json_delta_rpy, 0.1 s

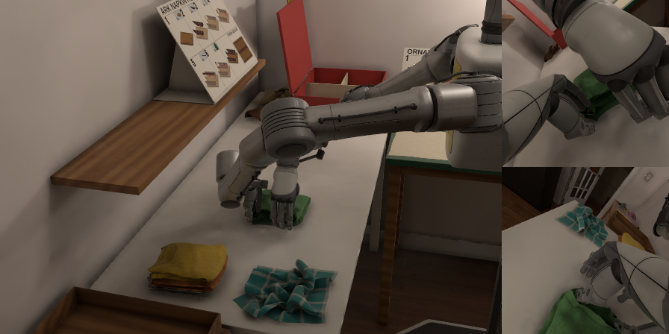R 525 92 37, 0 -3 -100, -1 100 -3, 34, tips 14 25 134, 25 76 135, 7 76 135, -11 77 131. L 633 82 39, 0 -4 -100, -1 100 -4, 35, tips 14 -25 134, 25 -76 136, 6 -76 135, -11 -77 131. Base. Camera 185 1414 888, 29 -85 -45, -95 -30 -4

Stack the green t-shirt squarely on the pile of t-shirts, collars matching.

{"right": {"position": {"x": 0.0, "y": 3.3, "z": 0.0}}, "left": {"position": {"x": 0.0, "y": 5.2, "z": -0.1}, "rotation": {"roll": 0.4, "pitch": 0.4, "yaw": 0.2}}}
